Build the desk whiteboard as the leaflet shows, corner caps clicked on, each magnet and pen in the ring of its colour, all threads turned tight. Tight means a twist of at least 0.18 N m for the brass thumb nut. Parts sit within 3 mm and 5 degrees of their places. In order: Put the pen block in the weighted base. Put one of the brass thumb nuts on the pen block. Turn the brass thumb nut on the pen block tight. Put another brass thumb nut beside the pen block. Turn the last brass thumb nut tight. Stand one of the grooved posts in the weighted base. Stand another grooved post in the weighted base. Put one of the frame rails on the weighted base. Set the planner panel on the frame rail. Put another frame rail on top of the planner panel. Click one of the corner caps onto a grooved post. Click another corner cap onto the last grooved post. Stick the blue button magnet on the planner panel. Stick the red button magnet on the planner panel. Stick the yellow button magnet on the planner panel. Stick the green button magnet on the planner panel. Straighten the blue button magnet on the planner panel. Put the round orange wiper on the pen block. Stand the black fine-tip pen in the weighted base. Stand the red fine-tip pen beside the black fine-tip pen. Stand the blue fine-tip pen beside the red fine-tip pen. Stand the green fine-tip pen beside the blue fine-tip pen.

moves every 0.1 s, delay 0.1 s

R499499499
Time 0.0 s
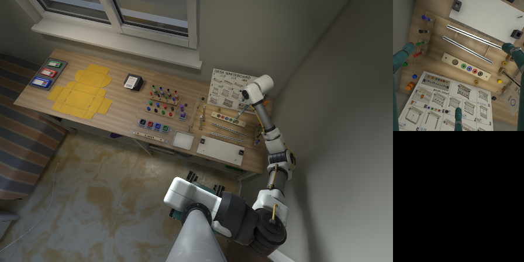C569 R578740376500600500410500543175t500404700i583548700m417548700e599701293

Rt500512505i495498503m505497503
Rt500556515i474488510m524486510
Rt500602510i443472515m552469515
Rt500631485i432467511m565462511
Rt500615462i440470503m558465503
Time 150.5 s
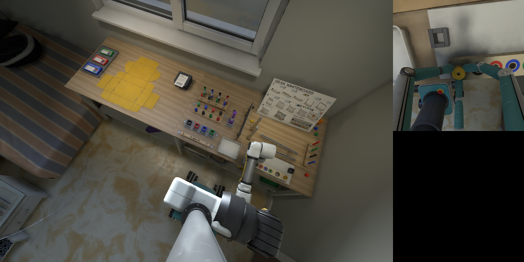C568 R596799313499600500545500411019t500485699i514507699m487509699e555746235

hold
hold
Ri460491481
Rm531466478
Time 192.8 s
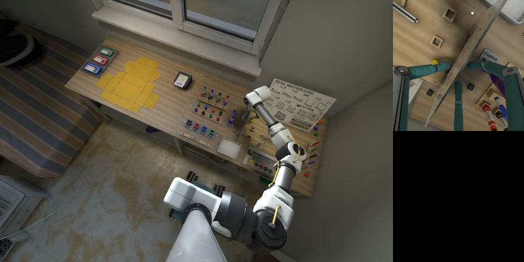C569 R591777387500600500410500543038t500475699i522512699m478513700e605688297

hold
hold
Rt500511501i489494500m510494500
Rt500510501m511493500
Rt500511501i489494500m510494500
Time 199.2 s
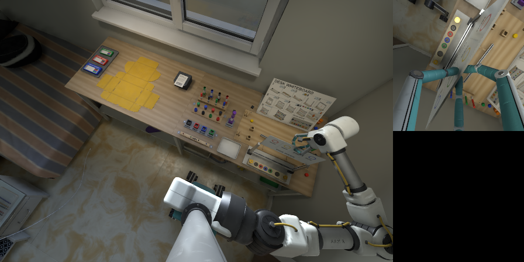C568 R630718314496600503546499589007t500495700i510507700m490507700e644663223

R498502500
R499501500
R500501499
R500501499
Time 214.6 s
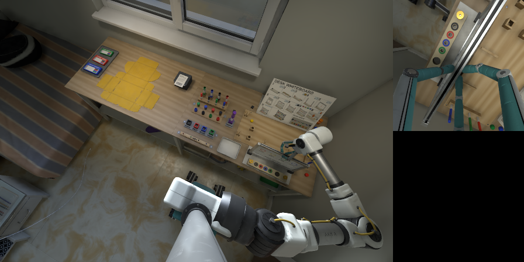C568 R631753315493600497545506589014t500486700i511507699m490507699e642674225

R498498499
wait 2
R498499500499500499500
R498500500499500498500
R497501501499500498500
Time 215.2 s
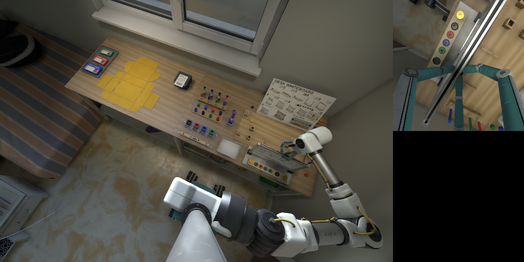C568 R630753315494600497545506589014t500486700i511507699m490507699e641674226

R497502501499500498500
R497504500499500498500
R498506500
R498507499
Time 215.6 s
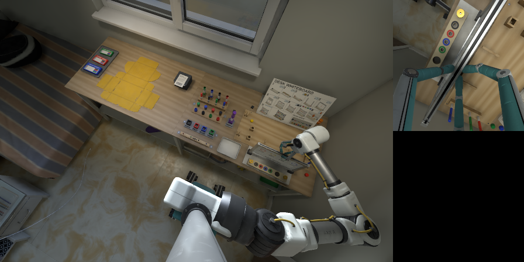C568 R630754315496600496545506589014t500486700i511507699m490507699e641675227

R498505499
R498503499
hold
hold
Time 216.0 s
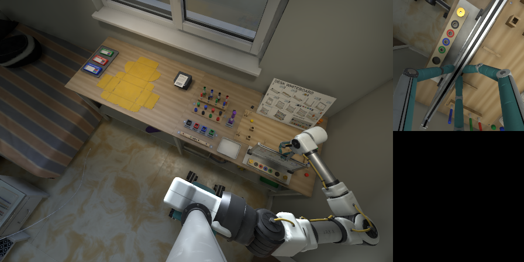C568 R630756315496600496545506589014t500486700i511507699m490507699e641676227

hold
Rt500501499i500500501m499500500
Rt500500501i500500501m500500501
Rt500499500i501500500m499500500
Rt500499500i502500499m499500500
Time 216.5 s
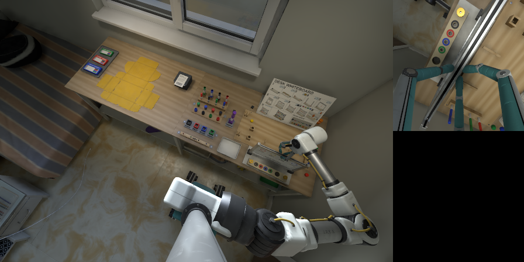C568 R630756315496600496545506589017t500484701i511508700m489508700e641676227

Rt500499499m498501499
Rt500498500i503501500m497501500
Rt500492499i508504500m492503500
Rt500490499i511505500m490504500
Rt500493499i508504500
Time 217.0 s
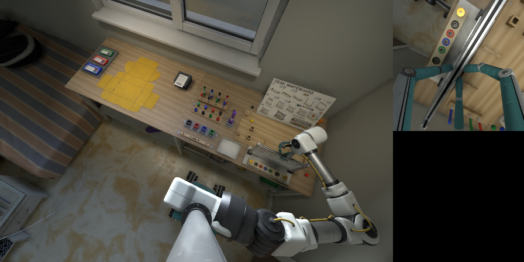C568 R630756315496600496545506589024t500480700i515510699m485510699e641676227

Ri504501501
hold
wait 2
R499498500
R499492500
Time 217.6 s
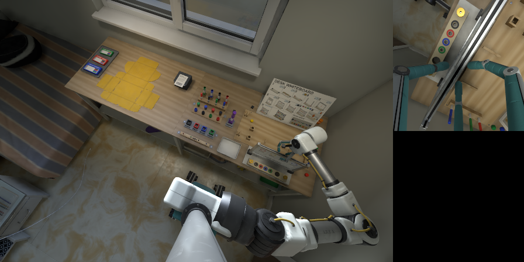C568 R630756315496600496545506589040t500473699i523513700m477513699e641676227

R499483499
R497477501
R493477505
R485481515500499500500
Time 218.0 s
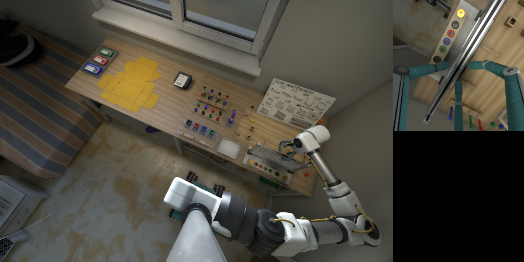C568 R630751315496600496545506589040t500473699i523513700m477513699e641675227

R475485528501498499500e498505528
R464489541501498499500
R455493552502497498500
R449498558502497498500
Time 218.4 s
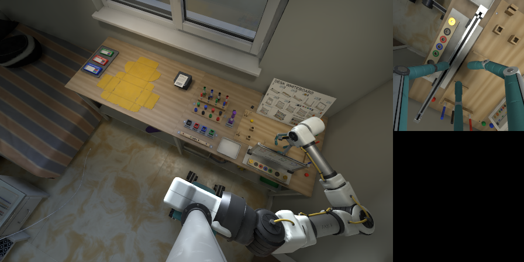C568 R622747326497600497543505590040t500473699i523513700m477513699e641676236

R447504560502497498500
R447512558
R449522554501498499500
R455528547502498499500e472518547
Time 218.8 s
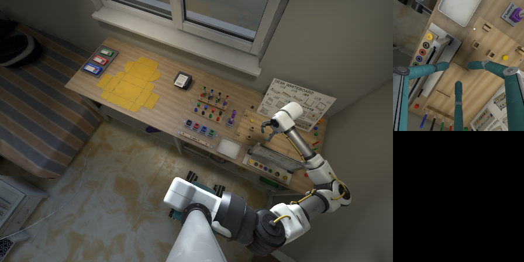C569 R605749346499600498541503591040t500473699i523513700m477513699e634683257

R463529537502498499500
R474522524503498499500
R485513511
hold
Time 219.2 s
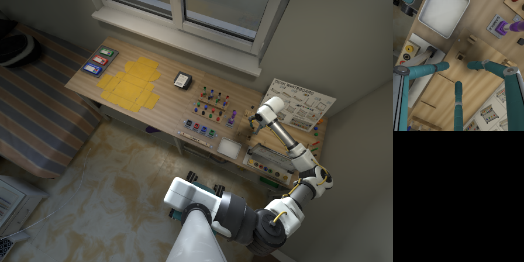C569 R594759358500600499538501592040t500473699i523513700m477513699e626689271

hold
hold
B501500500
B509503500
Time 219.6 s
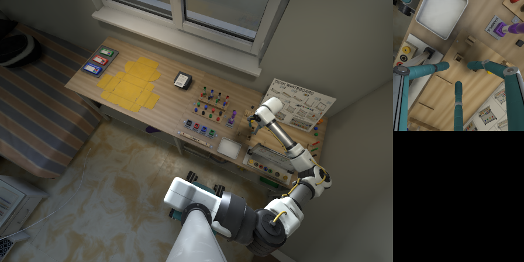C569 R593760358500600500538500592040t500473699i523513700m477513699e625690272

B522506500
B538511500
B549514500
B555516500
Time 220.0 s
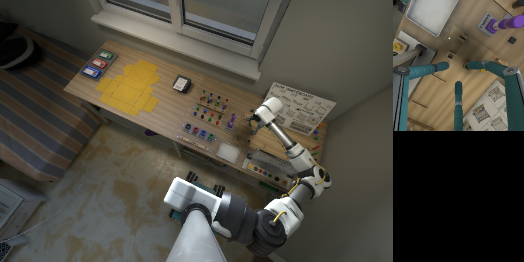C568 R592759360500600501538500592040t500473699i523513700m477513699e623690271

B554515500
B548513500
B536509500
B521505500
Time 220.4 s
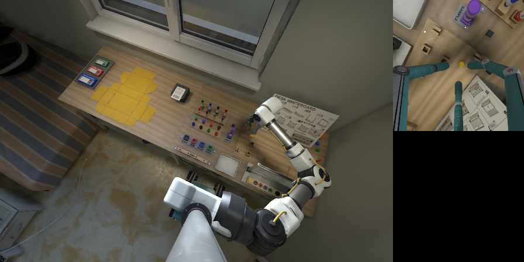C569 R593760358500600500538500592040t500473699i523513700m477513699e625690269

hold
hold
hold
hold
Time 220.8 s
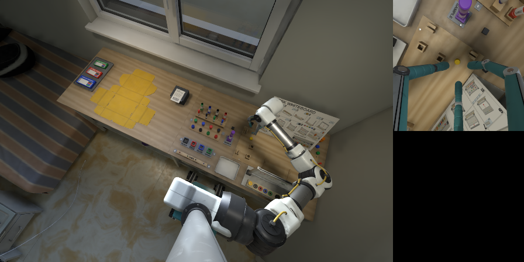C568 R594759358500600500538500592040t500473699i523513700m477513699e626690272

hold
hold
R497498500
hold
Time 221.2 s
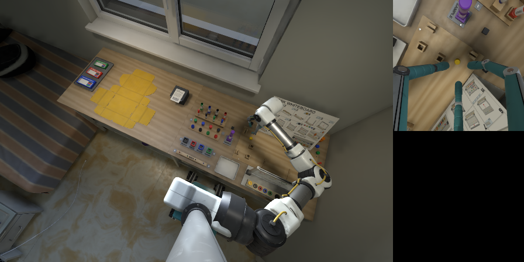C569 R593759358500600500538500592040t500473699i523513700m477513699e625690272

hold
hold
hold
R499507508
R499517519
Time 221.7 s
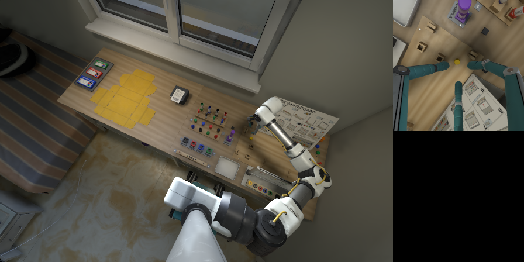C569 R593759358500600500538500592040t500473699i523513700m477513699e625690272

R498532533
R497543543
R492550548
R486553547
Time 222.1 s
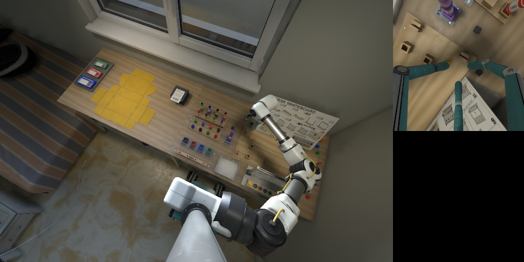C569 R593771370499600500538501592040t500473699i523513700m477513699e618693280

R476548538
R467542526
R456535511e468514516
R451529500
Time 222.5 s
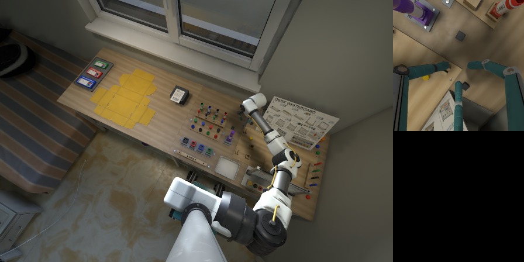C569 R585787382499600499538501592040t500473699i523513700m477513699e603698292

R457524494
R468519494
R482518495
R491517498
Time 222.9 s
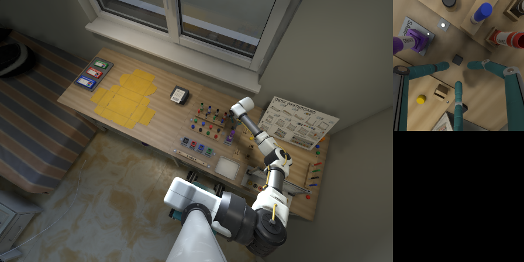C569 R572797381500600500538500593040t500473699i523513700m477513699e595704294

R497514499
R498509499
R499505499
R499503499
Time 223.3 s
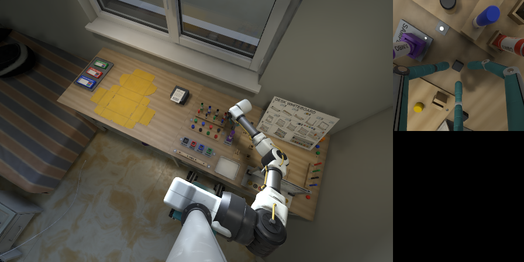C569 R571801381500600500538500592040t500473699i523513700m477513699e593705294

hold
hold
hold
R499506499
R500513499
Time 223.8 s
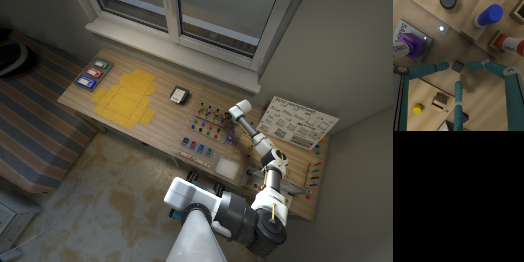C569 R571802381500600500538500593040t500473699i523513700m477513699e593706294

R500518499
R499516499
R498512499
R499508499
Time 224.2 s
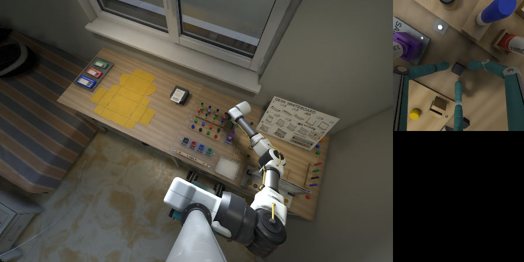C569 R571807381500600500538500592040t500473699i523513700m477513699e590707294

hold
hold
hold
hold
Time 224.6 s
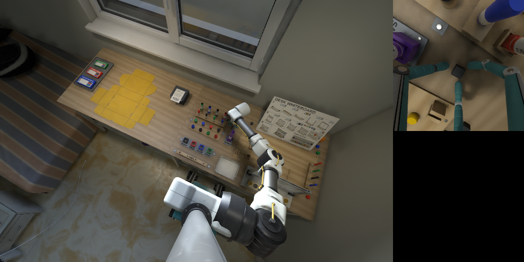C569 R571809381500600500538500593040t500473699i523513700m477513699e589708294

Rt500508501i491495500m508495501
hold
Rt500509500i492496500m508495500
Rt500505499
Ri496498499m505498498
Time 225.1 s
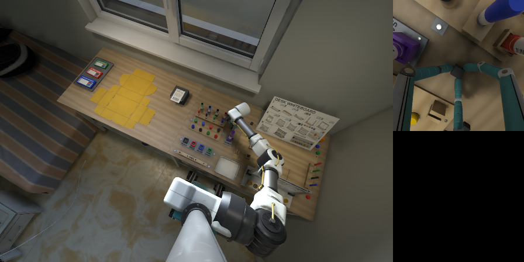C569 R571809381500600500538500593023t500482700i516509700m484509700e589708294

Rt500504499i494497498m507497497
Rt500505499i492496497m509497497
Rt500507499i490496497m510497497
Rt500507499i488496496m511496497
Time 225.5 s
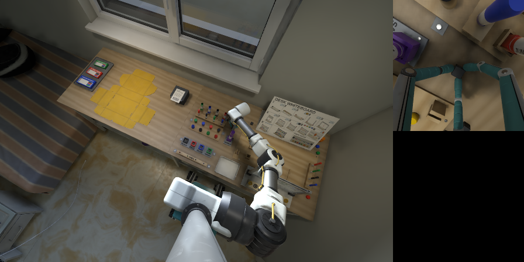C569 R571809381500600500538500593021t500484700i515508700m485508699e589708294

Ri486496496m512496498
hold
hold
hold
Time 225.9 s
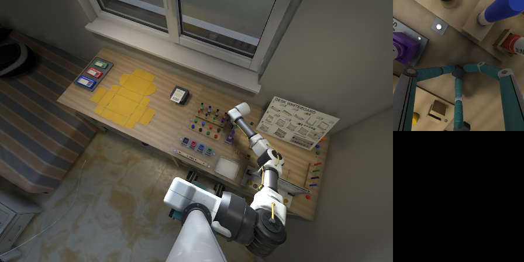C569 R571809381500600500538500593020t500486700i514509700m485509701e589708294

R499490499
R499481500
R504474501
R512473501
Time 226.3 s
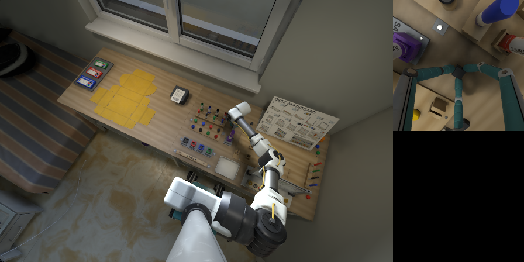C569 R572804381500600501538500592020t500486700i514509700m485509701e592707294

R527471499500501500500e523485497
R541467496e532482492
R552464485500502500500
R555463473
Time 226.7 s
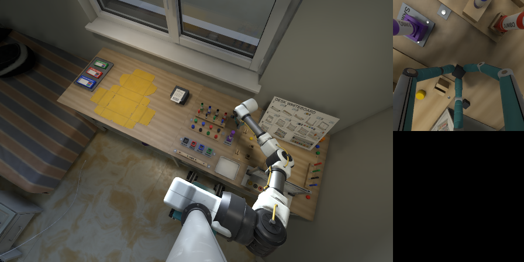C569 R582796380500600501539499592020t500486700i514509700m485509701e598703292

R551463459
R546464450499501500500
R539467442e550485446
R536467439
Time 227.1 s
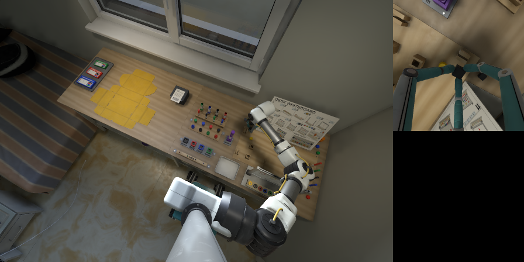C569 R600782364500600501540499592020t500486700i514509700m485509701e619698274

R533469436
R532469435
R531471435
R532471435
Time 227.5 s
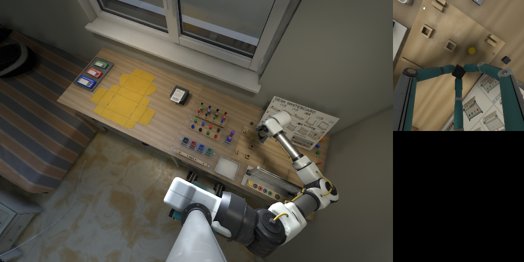C569 R610773345500600501540499591020t500486700i514509700m485509701e630693258

R532471435499501500500
R533471435
R533471435
R533472436
